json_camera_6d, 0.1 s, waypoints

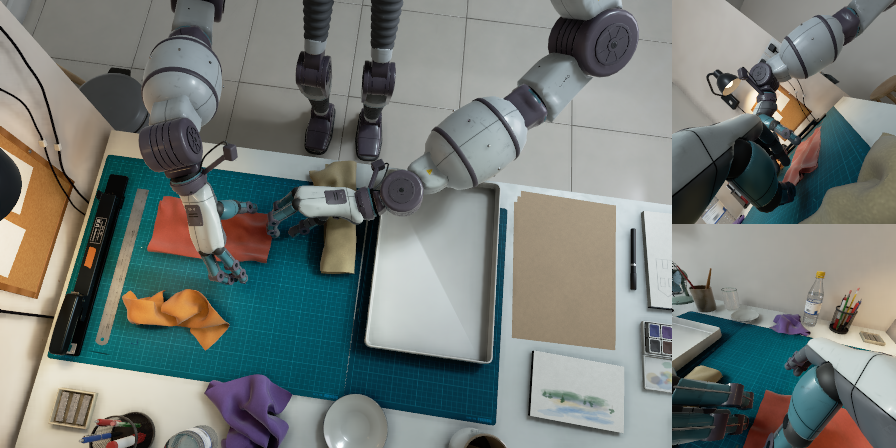R -186 37 1009, 42 28 86, -14 96 -24, 119, tips 22 -14 151, 30 131 153, 6 130 154. L -103 7 1033, -63 50 60, 76 24 60, 26, tips 21 -35 153, 30 -81 155, 6 -81 155. Base. Camera 1038, 1 -29 -96
{"right": {"position": [-0.186, 0.037, 1.009], "rotation": [0.896, 0.021, -0.443, -0.140, 0.961, -0.238], "gripper": 0.119, "thumb": [0.022, -0.014, 0.151], "index": [0.030, 0.131, 0.153], "middle": [0.006, 0.130, 0.154]}, "left": {"position": [-0.103, 0.007, 1.033], "rotation": [-0.154, -0.835, 0.529, 0.764, 0.239, 0.600], "gripper": 0.026, "thumb": [0.021, -0.035, 0.153], "index": [0.030, -0.081, 0.155], "middle": [0.006, -0.081, 0.155]}, "base": [0.000, 0.000, 0.000]}

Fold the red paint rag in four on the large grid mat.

{"right": {"position": [-0.186, 0.038, 1.011], "rotation": [0.915, 0.025, -0.403, -0.133, 0.961, -0.244], "gripper": 0.116, "thumb": [0.022, -0.007, 0.153], "index": [0.030, 0.128, 0.154], "middle": [0.006, 0.128, 0.154]}, "left": {"position": [-0.104, 0.007, 1.032], "rotation": [-0.154, -0.830, 0.536, 0.773, 0.237, 0.589], "gripper": 0.026, "thumb": [0.021, -0.035, 0.153], "index": [0.030, -0.081, 0.155], "middle": [0.006, -0.081, 0.155]}, "base": [0.000, 0.000, 0.000]}
